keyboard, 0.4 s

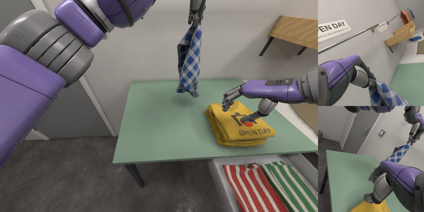R 237 247 217, -9 99 10, -67 -14 72, 41, tips 15 19 124, 21 75 125, 4 75 125, -13 76 121. L 135 54 476, 26 91 31, -57 41 -71, 0, tips 14 -40 126, 22 -50 126, 4 -48 126, -13 -47 122. Base. Head 0 45. Camera 1250, 0 71 71, 100 0 0

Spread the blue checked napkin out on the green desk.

R> x1
